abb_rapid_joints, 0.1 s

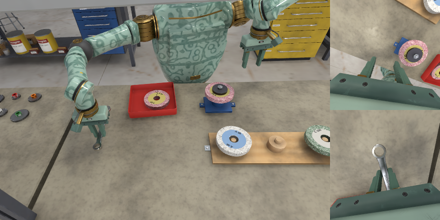R joints 102 69 -90 78 -127 114 -19, 505 -503 89, -1 0 -100, -16 -99 0, 18. L joints 141 37 -114 117 -88 95 -142, 401 147 198, 1 0 -100, -7 -100 -1, 50. Torso joints 296. Base. Camera 1037 -335 678, -70 12 -71, 22 97 -6
T_ROB_R: MoveAbsJ [102.0,68.6,-89.9,78.1,-127.1,114.3,-19.0], vmax, fine, tool0;
T_ROB_R: g_MoveTo 18.4;
T_ROB_L: MoveAbsJ [141.3,36.9,-113.6,117.5,-87.9,95.3,-141.9], vmax, fine, tool0;
T_ROB_L: g_MoveTo 50.1;
Set_torso [295.6];
Set_base [0.0,0.0,0.0];

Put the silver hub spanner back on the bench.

T_ROB_R: MoveAbsJ [98.6,67.2,-90.3,71.7,-124.2,108.4,-30.5], vmax, fine, tool0;
T_ROB_R: g_MoveTo 0.2;
T_ROB_L: MoveAbsJ [141.3,37.0,-113.6,117.5,-87.9,95.3,-141.9], vmax, fine, tool0;
Set_base [0.1,-0.2,0.0];
